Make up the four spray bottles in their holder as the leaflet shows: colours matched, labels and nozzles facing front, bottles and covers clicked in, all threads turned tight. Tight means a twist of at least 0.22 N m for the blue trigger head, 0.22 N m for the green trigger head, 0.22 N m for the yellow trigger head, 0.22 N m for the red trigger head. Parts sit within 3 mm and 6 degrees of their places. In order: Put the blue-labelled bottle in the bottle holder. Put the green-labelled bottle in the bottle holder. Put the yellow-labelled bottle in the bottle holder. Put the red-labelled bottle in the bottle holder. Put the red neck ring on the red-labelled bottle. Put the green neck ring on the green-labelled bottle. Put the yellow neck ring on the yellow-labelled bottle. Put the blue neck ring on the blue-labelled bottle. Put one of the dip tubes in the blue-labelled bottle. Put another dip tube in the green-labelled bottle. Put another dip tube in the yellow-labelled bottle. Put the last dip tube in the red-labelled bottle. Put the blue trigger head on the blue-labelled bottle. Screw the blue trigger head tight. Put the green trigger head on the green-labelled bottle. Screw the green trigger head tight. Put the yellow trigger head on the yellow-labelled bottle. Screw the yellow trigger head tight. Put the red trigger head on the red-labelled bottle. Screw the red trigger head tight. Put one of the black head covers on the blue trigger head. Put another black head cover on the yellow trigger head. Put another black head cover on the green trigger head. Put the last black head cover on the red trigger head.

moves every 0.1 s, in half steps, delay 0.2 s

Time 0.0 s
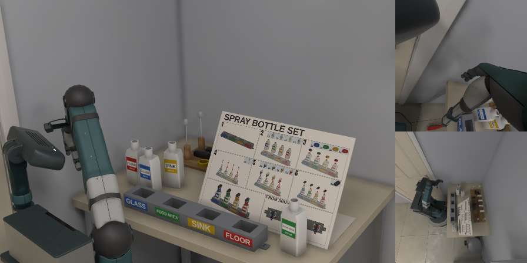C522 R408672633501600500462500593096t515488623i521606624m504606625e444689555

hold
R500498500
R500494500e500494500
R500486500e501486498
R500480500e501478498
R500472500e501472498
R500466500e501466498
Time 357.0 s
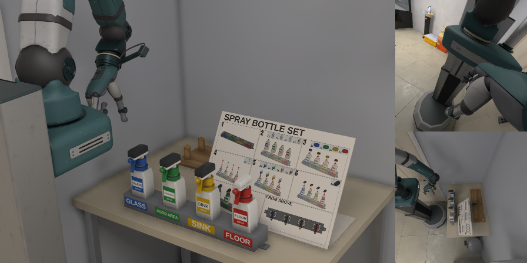C522 R442630589521596483440499420051t515502624i515592625m506544574e434505581

hold
hold
hold
hold
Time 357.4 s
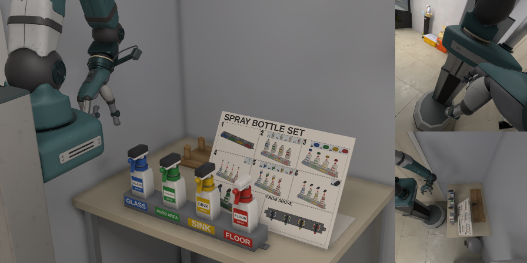C522 R440630586521596483440499420051t515502624i515592625m506544574e429505575

R503498506508510488500t500499500i500501500
R509500517515524476500
R518508533523540464500
R525520549530554460500
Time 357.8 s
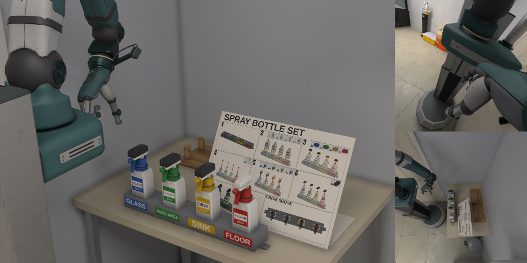C522 R441630587526596485436505424051t515502624i515592625m506544574e429505575

R531528557534564458500
R534532560537570461500
R536532558539574465500
R537530557542576471500
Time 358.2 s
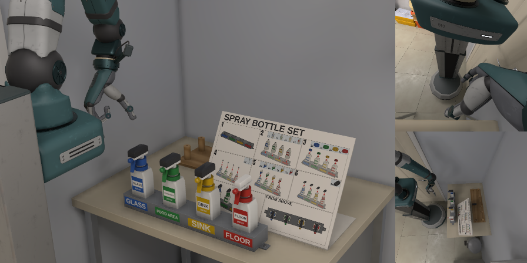C522 R447634597548587489418540459052t515501624i515592625m506544574e429504573

R537530554542576476500
R538528553543578480500
R537526551546580486500
R537524551548580490500
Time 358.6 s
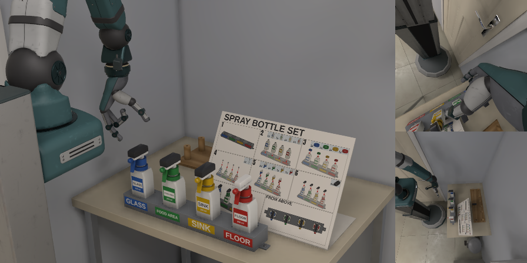C522 R455641609557580482423560520052t515501624i515592625m506544574e432505574

R537522548549578494500
R537522548551578499500
R538524550553578506500
R540524551555574508500
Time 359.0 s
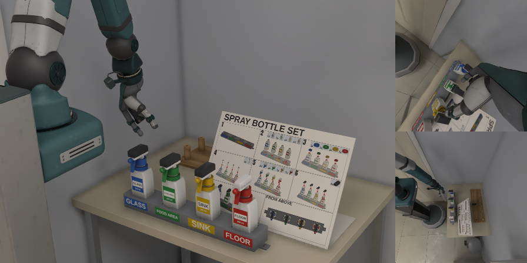C522 R463646619550584478456547576052t515501624i515592625m506544574e436507577

R541524550557570513500
R542524548557566515500
R539526546556558517500
R537526543551550518500
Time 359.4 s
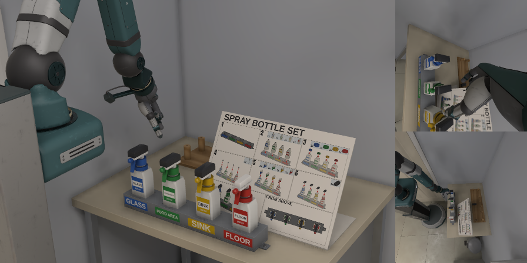C522 R471651630534593489503510599052t515501624i515592625m506544574e442512583

R532526536546542516500
R528526529541534514500
R520524522534526513500
R515520517526520511500
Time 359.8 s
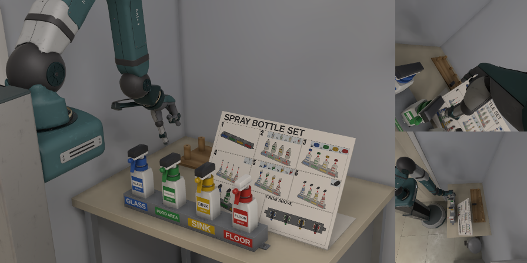C522 R477656638523597511535482592052t515501624i515592625m506544574e451523592

R510516510519512507500
R506512503511508503500
R503508500
R501502501
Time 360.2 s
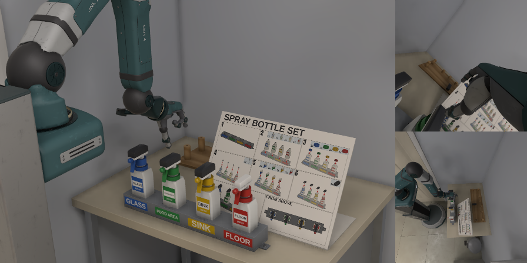C522 R481660643519594528550467580052t515501624i515592625m506544574e456531597

R500500500500500500500
hold
R500500500
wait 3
R500488503490492496500t499501500i500499500
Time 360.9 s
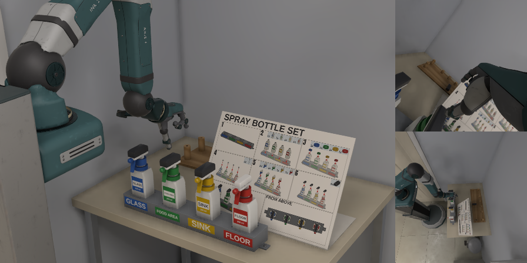C522 R481661643519594529551466579052t515501624i515592625m506544574e456533598

R500476506476484491500
R500466508460472484500t500501500
R499462513449460482500
R498464514443450479500
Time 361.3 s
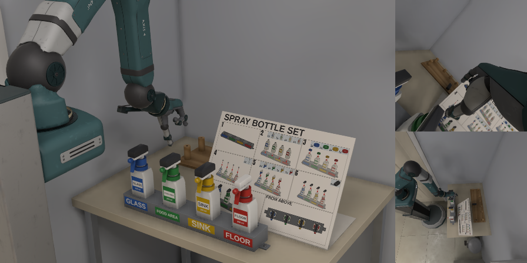C522 R481658643521596519543473586051t515502624i515592625m506544574e454529596

R499472516441444480500
R500482514442440483500
R499492513446438487500
R499498510450440492500
